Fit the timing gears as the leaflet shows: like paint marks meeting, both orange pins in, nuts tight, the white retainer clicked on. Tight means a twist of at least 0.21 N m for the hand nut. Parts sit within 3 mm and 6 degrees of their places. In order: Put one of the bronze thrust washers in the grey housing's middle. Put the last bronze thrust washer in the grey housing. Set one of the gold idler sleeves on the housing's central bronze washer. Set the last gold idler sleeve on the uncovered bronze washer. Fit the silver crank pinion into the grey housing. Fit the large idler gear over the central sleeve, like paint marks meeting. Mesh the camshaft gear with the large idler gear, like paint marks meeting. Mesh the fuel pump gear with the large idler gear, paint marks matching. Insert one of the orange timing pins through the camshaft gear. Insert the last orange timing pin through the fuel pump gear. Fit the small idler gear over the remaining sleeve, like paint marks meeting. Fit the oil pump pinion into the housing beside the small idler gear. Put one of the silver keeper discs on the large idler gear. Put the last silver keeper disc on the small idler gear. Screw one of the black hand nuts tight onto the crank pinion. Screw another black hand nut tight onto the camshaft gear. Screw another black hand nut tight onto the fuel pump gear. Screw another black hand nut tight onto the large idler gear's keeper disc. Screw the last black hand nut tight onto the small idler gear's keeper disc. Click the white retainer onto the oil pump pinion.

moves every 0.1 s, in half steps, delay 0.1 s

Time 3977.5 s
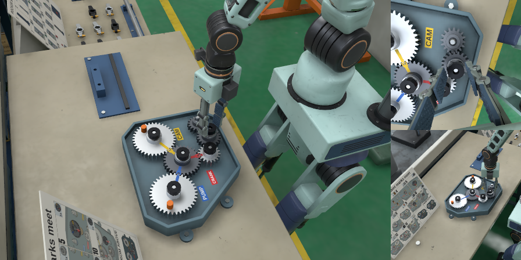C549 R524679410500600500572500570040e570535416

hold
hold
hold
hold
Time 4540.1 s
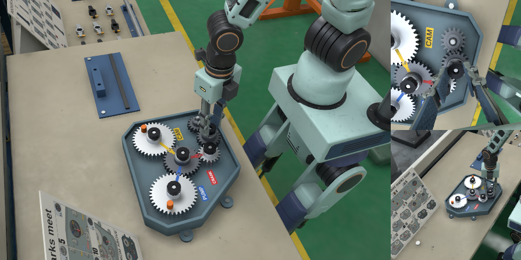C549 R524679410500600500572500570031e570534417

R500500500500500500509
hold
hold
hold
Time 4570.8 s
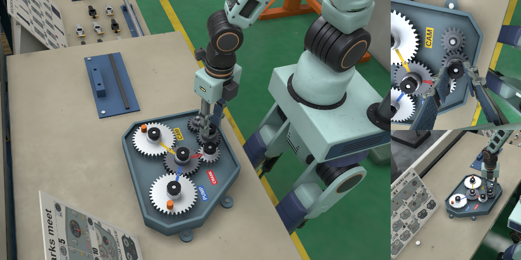C549 R524679410500600500572500570031e570534417

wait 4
R500500500500500500515
R500500500500500500509
hold
hold
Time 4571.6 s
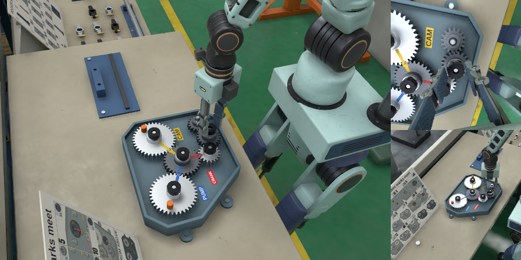C549 R524679410500600500572500570041e570534417

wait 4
R500500500500500500478
hold
hold
hold
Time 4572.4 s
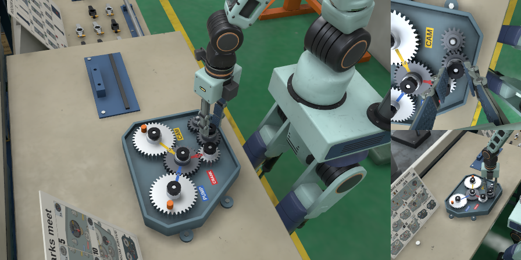C549 R524679410500600500572500570032e570534417

hold
hold
hold
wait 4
R500500500500500500514
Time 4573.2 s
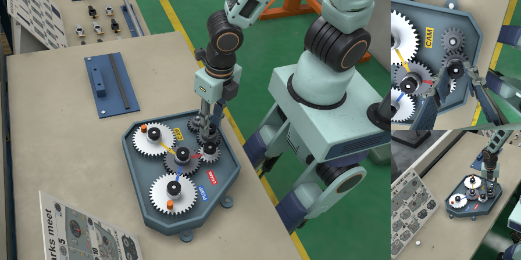C549 R524679410500600500572500570031e570534417

R500500500500500500509
hold
hold
hold
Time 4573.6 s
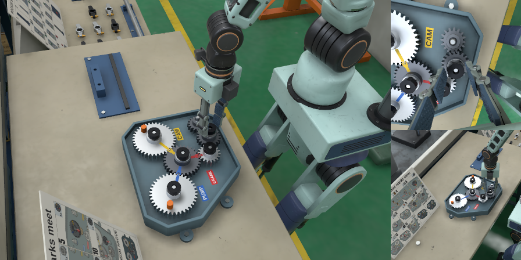C549 R524679410500600500572500570041e570534417

hold
hold
hold
R500500500500500500478
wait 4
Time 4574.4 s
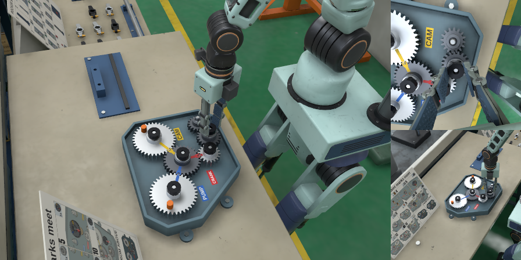C549 R524679410500600500572500570032e570534417

hold
hold
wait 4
R500500500500500500515
R500500500500500500509
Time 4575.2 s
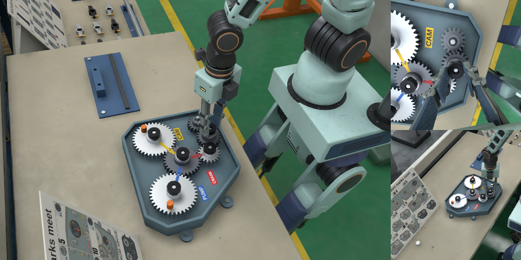C549 R524679410500600500572500570031e570534417

hold
hold
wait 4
R500500500500500500478
hold
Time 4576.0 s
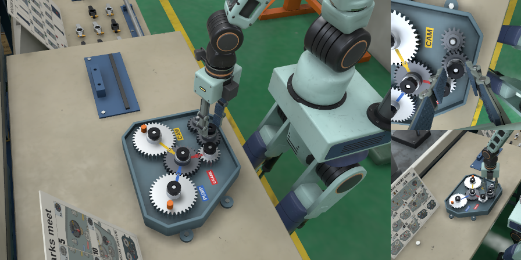C549 R524679410500600500572500570041e570534417

hold
hold
hold
hold
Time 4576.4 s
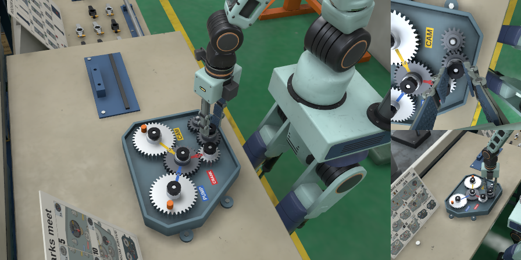C549 R524679410500600500572500570032e570534417

hold
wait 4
R500500500500500500514
R500500500500500500509
hold
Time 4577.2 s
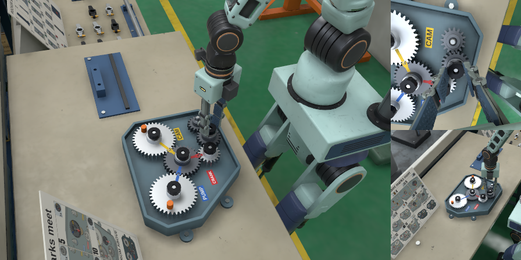C549 R524679410500600500572500570035e570534417

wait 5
R500500500500500500478
hold
hold
hold
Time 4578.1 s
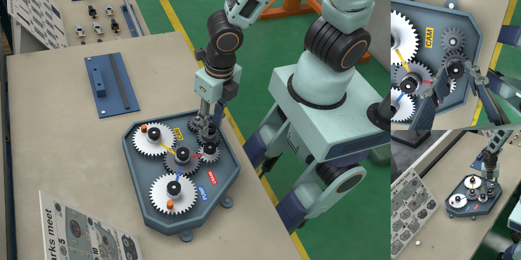C549 R524679410500600500572500570033e570534417

hold
hold
hold
hold
